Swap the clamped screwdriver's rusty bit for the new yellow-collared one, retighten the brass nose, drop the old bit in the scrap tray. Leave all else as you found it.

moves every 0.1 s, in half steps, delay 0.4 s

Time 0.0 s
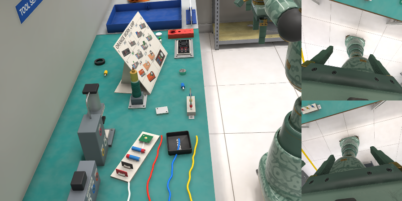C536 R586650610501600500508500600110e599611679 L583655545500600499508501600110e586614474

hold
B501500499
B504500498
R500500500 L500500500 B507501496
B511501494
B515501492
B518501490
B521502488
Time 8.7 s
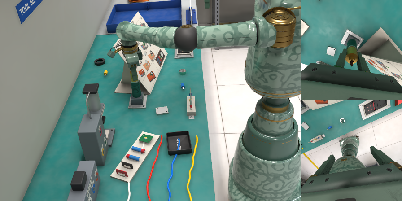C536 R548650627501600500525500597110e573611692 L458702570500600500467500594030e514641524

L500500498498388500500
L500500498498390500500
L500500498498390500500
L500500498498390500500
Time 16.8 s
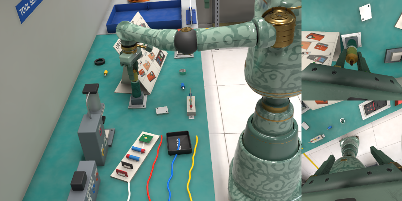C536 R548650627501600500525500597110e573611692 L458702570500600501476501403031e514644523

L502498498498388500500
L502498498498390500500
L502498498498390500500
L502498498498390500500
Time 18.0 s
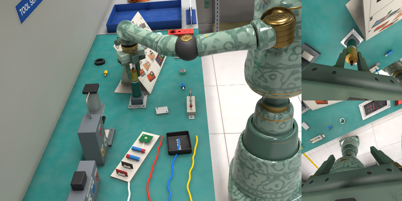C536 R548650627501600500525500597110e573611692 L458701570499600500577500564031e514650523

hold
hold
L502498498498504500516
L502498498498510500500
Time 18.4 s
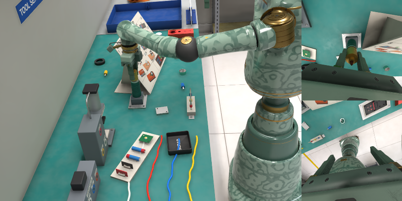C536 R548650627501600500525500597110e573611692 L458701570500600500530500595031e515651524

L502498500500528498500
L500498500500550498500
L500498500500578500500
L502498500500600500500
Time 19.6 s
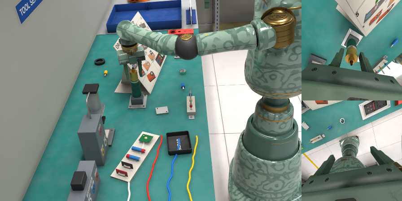C536 R548650627501600500525500597110e573611692 L458701570500600500600500501047e514648524

L500500498502610498500
L502498500502610498500
L502498500500610500500
L502498500500610500500
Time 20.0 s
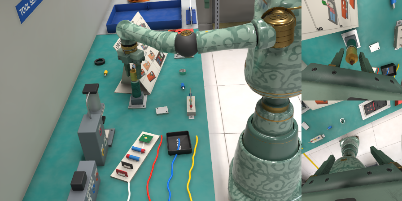C536 R548650627501600500525500597110e573611692 L458701570500600500568500427047e514645524

L500498500500608500500
L500498500500610500500
L502500500502610498500
L502500500502610498500
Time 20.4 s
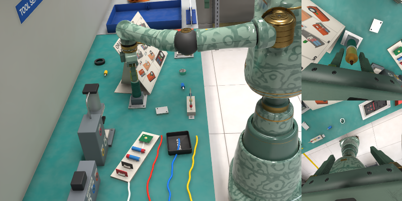C536 R548650627501600500525500597110e573611692 L458701570500600500501500400047e514643524

L500498500500608500500
L500498500500610500500
L502498500500610500500
L500498500500610500500
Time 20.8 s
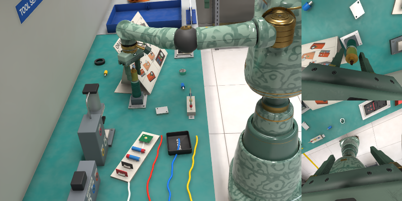C536 R548650627501600500525500597110e573611692 L458701570500600500420500440047e514641524

L500500500500610498500e502502502
L500498500500610498500
L502500500500610500500
L502498500502606500500
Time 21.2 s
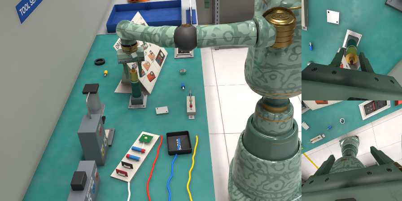C536 R548650627501600500525500597110e573611692 L458701570500600500402500518047e514639524

L502498498500586498500
L500498498500562500460
L500500500500538500460
L500500500500514500460
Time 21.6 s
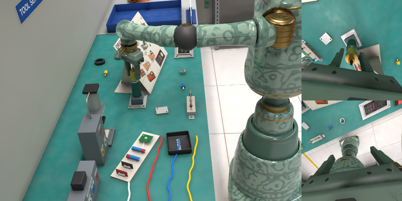C536 R548650627501600500525500597110e573611692 L458701570500600500447500585047e514639524

L500498500500480500490
L500496500500446500490
L500494500500418500490
L500494500500400500500
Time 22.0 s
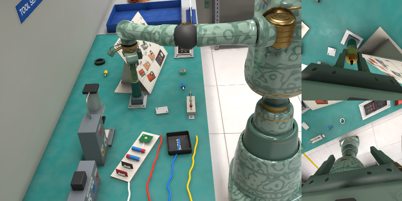C536 R548650627501600500525500597110e573611692 L458701570500600500485500599031e514638524

L500492500500392500500
L500492500500390500500
L500492500500390500500
L500492500498388500500
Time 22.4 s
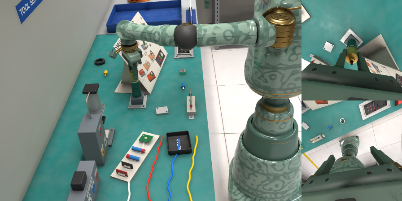C536 R548650627501600500525500597110e573611692 L458701570500600500443500582031e514639524

L500492498498388500500
L500492498498390500500
L500492498498390500500e502510500
L500490498498390500500
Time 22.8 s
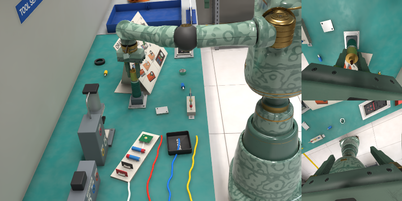C536 R548650627501600500525500597110e573611692 L458701570500600500403500524031e514640524

L500490500498388500500
L500490500498390500500
L500490500498388502500
L502490498498390502500
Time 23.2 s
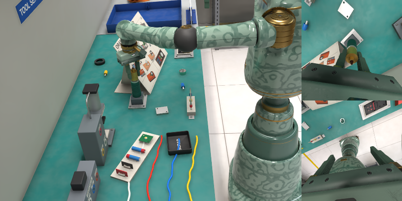C536 R548650627501600500525500597110e573611692 L458701570500600500424500435031e514642523

L502490498498390500500
L502490498498392500500
L500490500498390500500
L500490500498390500500
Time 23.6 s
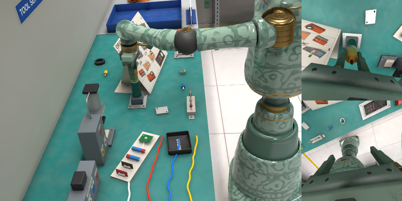C536 R548650627501600500525500597110e573611692 L458701570500600501497501400031e514644523

L502490500498390500500
L502490498498390500500
L502490498498392500500
L502490498498390500500e500510506
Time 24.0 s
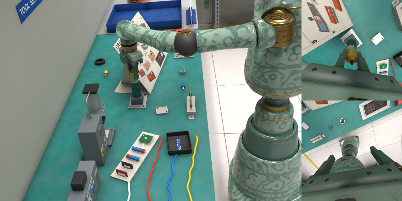C536 R548650627501600500525500597110e573611692 L458701570500600501572501431031e514645523

L500490500498388500500e501512510
L500490500498390500500
L500488500498392500500
L502494500498394500500
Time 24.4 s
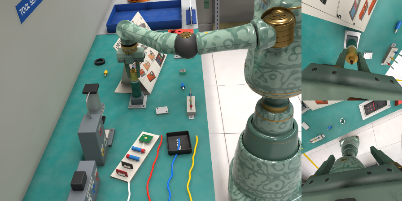C536 R548650627501600500525500597110e573611692 L458701570500600501600500506031e514648523

L502500500500410500500
L502500500500432500500
L502498500500462500500
L502498500
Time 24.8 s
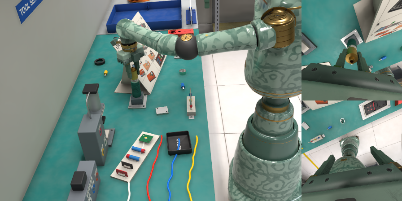C536 R548650627501600500525500597110e573611692 L458699570500600500562500578031e514650524

hold
hold
L502492500
L502482500
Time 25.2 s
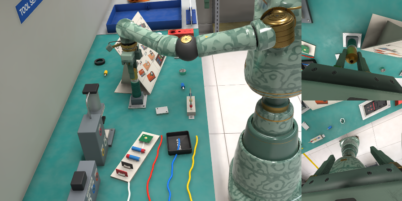C536 R548650627501600500525500597110e573611692 L458699570500600500525500597031e514651525

L502462500
L500442498500502500500
L500424496500504500500
L503420488500504500500
L507444464500506500500
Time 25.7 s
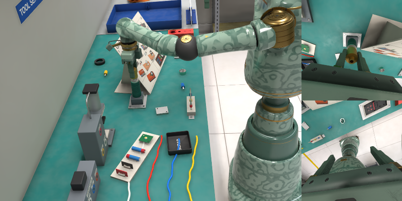C536 R548650627501600500525500597110e573611692 L458698570500600500525500597031e514650524

L509478437500508498500
L511510415500512498500
L514538409500514500500
L513564417500514500500
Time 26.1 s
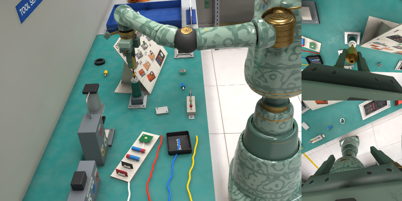C536 R548650627501600500525500597110e573611692 L458682568500600500528500596031e514640520

L511582437500516498500
L509596461498514500500
L506604480498512500500
L503610490500512500500
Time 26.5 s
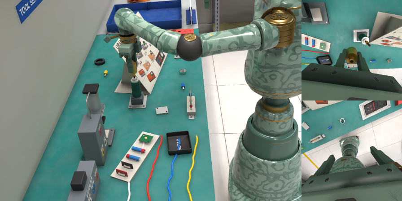C536 R548650627501600500525500597110e573611692 L460685552500600500535500594031e515643506

L502606498502512500500
L502598500500510502500
L502586500500510502500
L502560500
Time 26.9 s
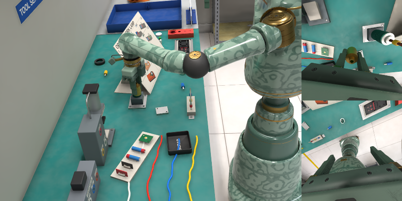C536 R548650627501600500525500597110e573611692 L461709542501600500546500589031e519657498

L502536500500502500500
L502520500500502500500
L500510500
hold
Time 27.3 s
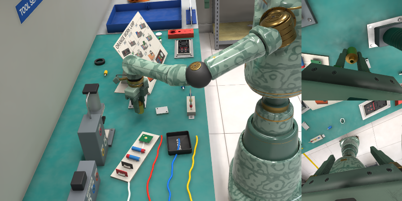C536 R548650627501600500525500597110e573611692 L462729542501600500553500585031e521667501

hold
hold
L502502500500500500516
hold
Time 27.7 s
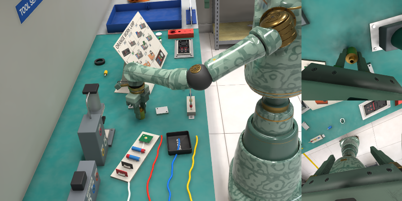C536 R548650627501600500525500597110e573611692 L461733542500600500554500584031e522668502

hold
hold
L500496500
L500492500
L500476500
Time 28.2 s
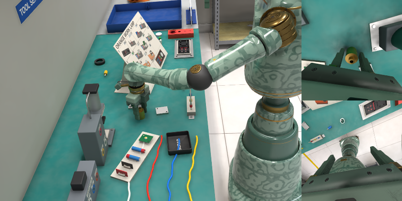C536 R548650627501600500525500597110e573611692 L462734542500600500554500584047e522668502

L500452500
L500428500
L500406500
L500392500
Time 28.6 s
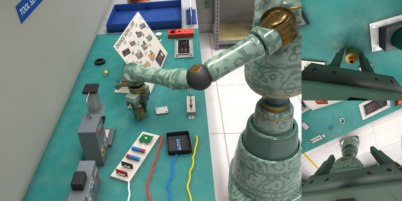C536 R548650627501600500525500597110e573611692 L462733542500600500554500584047e521667502

L500388502
L500390506
L499390514
L495398534500500500487
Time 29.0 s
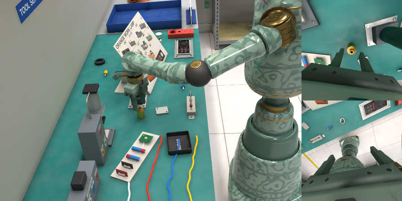C536 R548650627501600500525500597110e573611692 L461715542500600500554500584047e520658498

L493414560
L489438581
L488466595
L489500587
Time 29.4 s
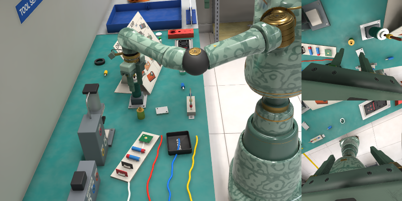C536 R548650627501600500525500597110e573611692 L461694544500600500554500584047e518648498

L493532566
L497554540
L499562516
L500550504
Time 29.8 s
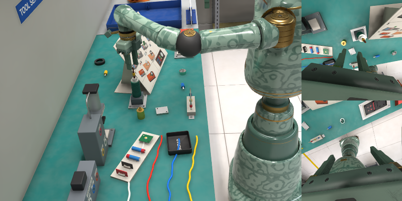C536 R548650627501600500525500597110e573611692 L459680560500600500554500584034e514639514

L500530500
L502512500
hold
hold
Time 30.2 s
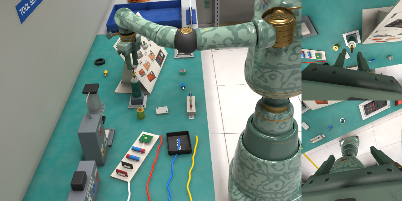C536 R548650627501600500525500597110e573611692 L458690570500600500554500584034e514644524

L500498498
hold
hold
L500502500
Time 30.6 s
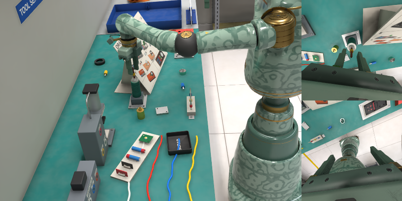C536 R548650627501600500525500597110e573611692 L458694570500600500554500584034e514646524

L498506500500500500466
hold
hold
hold
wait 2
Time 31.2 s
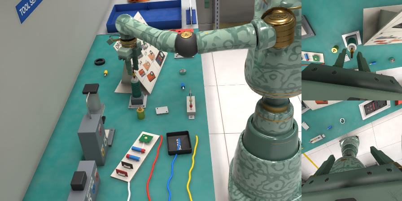C536 R548650627501600500525500597110e573611692 L458695570500600500554500584019e514647524

L500494500
L500488500
L500470498498500500500
L502456494
L512452479496500496500
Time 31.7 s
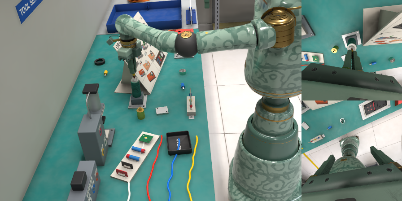C536 R548650627501600500525500597110e573611692 L458695570500600500554500584004e514646524

L523458460495500494500
L537478435493500493500e502496432
L549498416493500491500
L554510404493500489500
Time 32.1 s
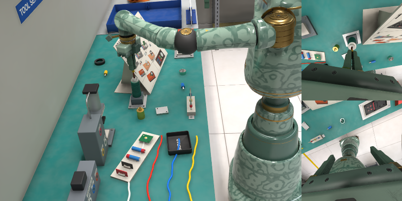C536 R548650627501600500525500597110e573611692 L458688569501600499554500584004e514641523

L556510400493500489500
L558512398491500489500
L560512399491500489500
L558510398491500489500
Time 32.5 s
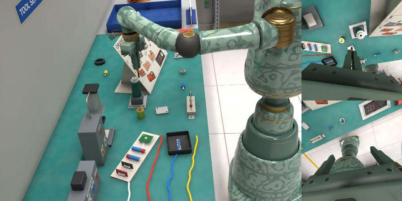C536 R548650627501600500525500597110e573611692 L466685554505600494554502584004e516642505

L558510400491500489500
L558510398493500491500
L556512400493500491500
L556524402491500489500
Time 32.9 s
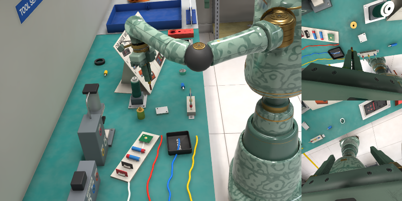C536 R548650627501600500525500597110e573611692 L477687535511599489554504584004e521642489

L554538408489498489500
L547560422489500489500
L537578439489500489500
L523592460491500489500
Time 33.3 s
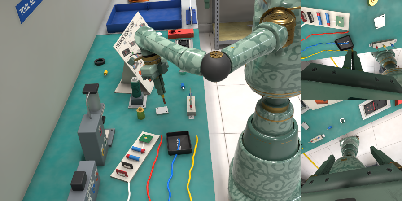C536 R548650627501600500525500597110e573611692 L490690510518597482554505584004e535642469

L512594479493500493500
L507580491494500496500
L504558498496500498500
L502536500
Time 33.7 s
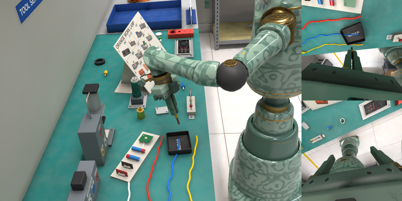C536 R548650627501600500525500597110e573611692 L499705495526593475554508584004e541647463

L500518500
hold
hold
hold
